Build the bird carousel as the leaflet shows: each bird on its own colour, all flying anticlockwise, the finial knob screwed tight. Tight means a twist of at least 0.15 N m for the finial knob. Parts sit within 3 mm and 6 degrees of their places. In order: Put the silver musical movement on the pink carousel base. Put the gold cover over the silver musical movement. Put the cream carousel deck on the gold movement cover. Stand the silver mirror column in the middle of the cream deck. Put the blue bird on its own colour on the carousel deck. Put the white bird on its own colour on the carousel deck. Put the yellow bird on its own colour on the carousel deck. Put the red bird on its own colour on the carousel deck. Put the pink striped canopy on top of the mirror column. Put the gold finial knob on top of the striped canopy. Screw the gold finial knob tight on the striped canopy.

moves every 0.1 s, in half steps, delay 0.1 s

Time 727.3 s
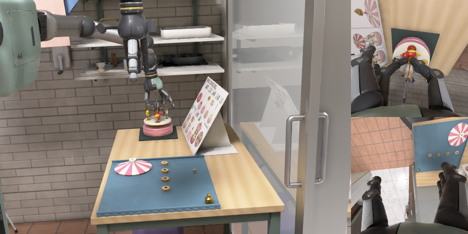C516 R469538500500600500499500600126t500425645i523574647m500574647r477574647e424451440 L471611692510599502401510493003t500510645i523422645m500489647r477422645e395511678

L497496499497500499500t500501500m500499500
Lt500502500
Lt500506500i500498499m500495500r500498499
Lt500508500i500488494m500493500r500487493
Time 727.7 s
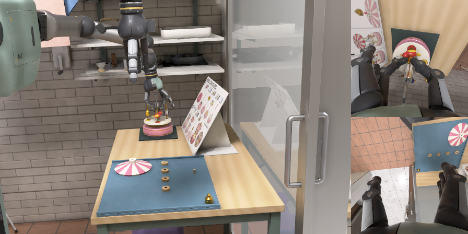C516 R469538500500600500499500600126t500425645i523574647m500574647r477574647e424451440 L470611692510599500401510493009t500514645i523421644m500487647r477421645e395512678

Lt500505500i500486492m500497500r500483490
L498488497t500502500i500486492r500483489
L498472494t500503500i500487491m500497500r500488491
L497462488t500507500i500489492m500493500r500491493
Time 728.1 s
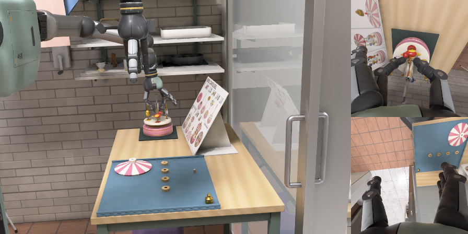C516 R469538500500600500499500600126t500425645i523574647m500574647r477574647e424451440 L471608691510599500401510493016t500517645i523405636m500484647r477403634e394511678

L495464482500502500500t500510500i500493494m500490500
L491472465501506502500t500512500m500489500
L488482440501512502500t500512500i500499499m500488500r500499499
L483496415502518503500t500510500i500496497m500491500
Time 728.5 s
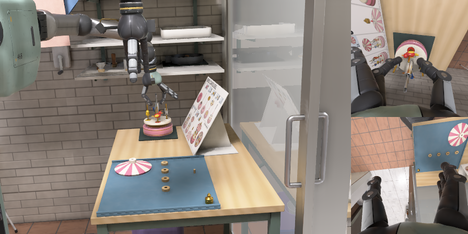C516 R469538500500600500499500600126t500425645i523574647m500574647r477574647e424451440 L469602684510599501401510498039t500529645i523401632m500472647r477398630e391509679

L478508397505524504500
L475516386505526504500i500498498e506498498
L473520383504528502500r500498498e521498495
L473520383502528503500
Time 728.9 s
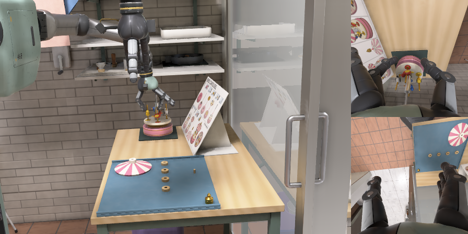C516 R469538500500600500499500600126t500425645i523574647m500574647r477574647e424451440 L463606657508600503402507520050t500535645i523398629m500467647r477399631e392509679

L472524381502528503500
L473524383504528502500
L474524380504528502500
L474524380504526502500
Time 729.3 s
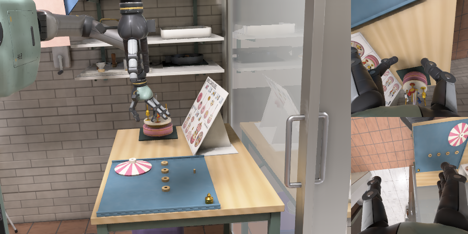C516 R469538500500600500499500600126t500425645i523574647m500574647r477574647e424451440 L458611635507600504408505538051t500535645i523398629m500467647r477399631e401512675

L473524383504526502500e577514460
L473524383504528502500
L475524382506528501500
L473526390506526501500e586524434
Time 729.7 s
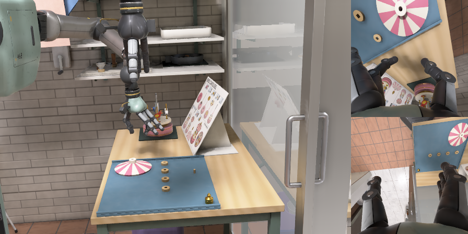C516 R469538500500600500499500600126t500425645i523574647m500574647r477574647e424451440 L452618606507600507419501558051t500535645i523398629m500467647r477399631e418516665

L477526402503522501500e581510428
L482524425503516501500e565506436
L488522450502512499500
L491524472500508500500
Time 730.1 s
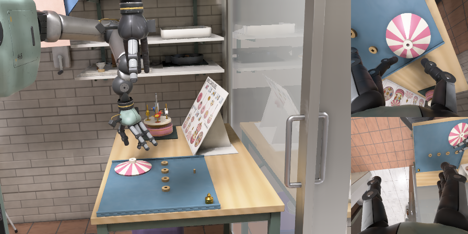C516 R469538499500600500499500600126t500425645i523574647m500574647r477574647e424450440 L449623593507599508425500567051t500535645i523398629m500467647r477399631e432519652

L495526493
L498518501
L498506501
hold
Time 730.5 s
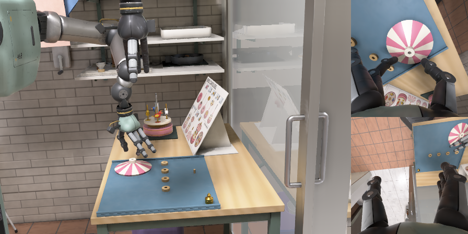C516 R469538500500600500499500600126t500425645i523574647m500574647r477574647e424451440 L449627592507599508426500568051t500535645i523398629m500467647r477399631e433522651

hold
hold
hold
L498500501
hold
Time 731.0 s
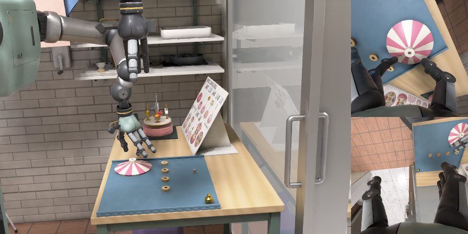C516 R469538499500600500499500600126t500425645i523574647m500574647r477574647e424451440 L449627592507599508426500568051t500535645i523398629m500467647r477399631e433522651

hold
L497502499t500499500r500498498
L499516498t500496500m500504500
L498530497t500492500m500507500
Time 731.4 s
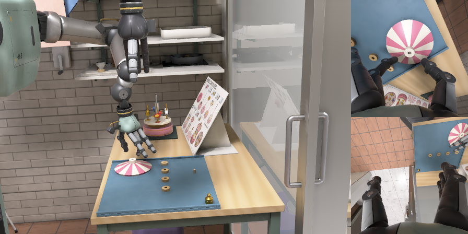C516 R469538499500600500499500600126t500425645i523574647m500574647r477574647e424451440 L449628592507599508426500568050t500535645i523398629m500467647r477399631e432523650

L499534498t500490500m500510500
L499532498t500488500m500512500
L499518498t500488500m500512500
Lt500498499m500503499r500498498
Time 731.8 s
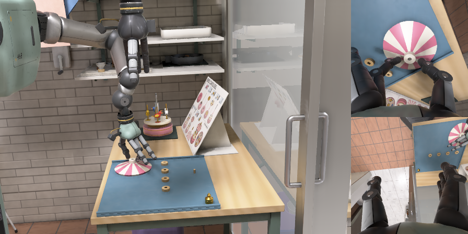C516 R469538499500600500499500600126t500425645i523574647m500574647r477574647e424451440 L449635592507599508426500568026t500523645i523398629m500479647r477400631e433527649

Lt500495498i500502502m500507497r500499499
Lt500491497i500506505m500513495r500502502
Lt500489496m500515494r500505504
Li500506505m500514495r500507505
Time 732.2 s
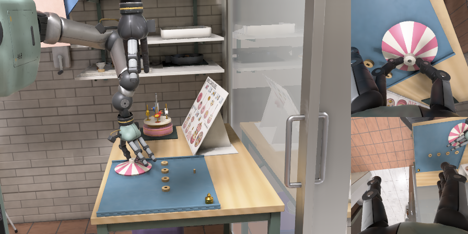C516 R469538499500600500499500600126t500425645i523574647m500574647r477574647e424451440 L449635592507599508426500568022t500521645i523401632m500481646r477402633e432527649

L497496499t500490497i500506505m500515495r500507505
L497486499i500507505r500507505
L497476499i500507505r500507504
L498464501
